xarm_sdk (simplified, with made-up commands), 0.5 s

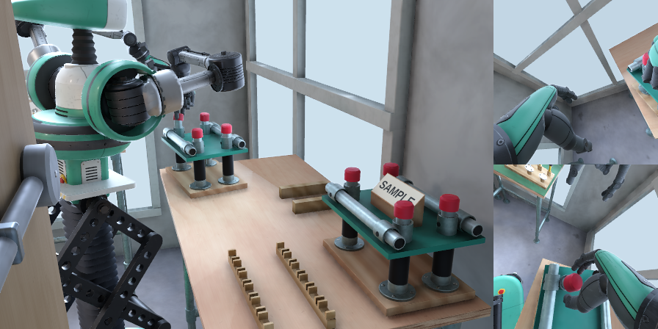R 401 146 215, -21 -15 -97, 64 73 -25, 50, tips 15 14 124, 24 79 126, 6 79 125, -10 40 65, -21 39 59. L 463 350 282, 0 1 -100, -99 16 0, 87, tips 15 4 124, 24 -98 125, 6 -98 125, -10 -41 66, -21 -39 59. Base. Camera -485 -1238 566, 62 72 -32, 75 -66 -3
right.set_servo_cartesian([401.3, 145.6, 214.6, -165.3, -3.3, 138.1])
right.set_gripper_position(441)
right.move_thumb(15.2, 14.1, 124.1)
right.move_index(23.5, 78.9, 125.6)
right.move_middle(6.3, 79.0, 125.2)
right.move_ring(-9.6, 40.1, 65.3)
right.move_little(-21.5, 39.0, 59.3)
left.set_servo_cartesian([463.3, 349.8, 282.3, 180.0, 0.4, -99.1])
left.set_gripper_position(773)
left.move_thumb(15.0, 4.3, 124.0)
left.move_index(23.7, -97.8, 125.3)
left.move_middle(6.0, -98.4, 125.4)
left.move_ring(-9.9, -40.7, 65.7)
left.move_little(-21.1, -39.1, 59.3)
base.move(0.0, 0.0, 0.0)

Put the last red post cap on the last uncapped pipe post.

right.set_servo_cartesian([401.1, 145.5, 217.4, -163.8, -3.6, 138.0])
right.set_gripper_position(432)
right.move_thumb(15.2, 15.2, 124.1)
right.move_index(23.5, 78.4, 125.6)
right.move_middle(6.3, 78.0, 125.2)
right.move_ring(-9.6, 40.6, 65.8)
right.move_little(-20.8, 38.9, 59.5)
left.set_servo_cartesian([463.1, 349.3, 282.3, 180.0, 0.4, -99.1])
left.set_gripper_position(779)
left.move_thumb(14.7, 5.3, 124.6)
left.move_index(23.7, -98.1, 125.2)
left.move_middle(6.5, -98.8, 125.4)
left.move_little(-21.6, -39.1, 59.5)
base.move(0.1, 0.1, 0.0)
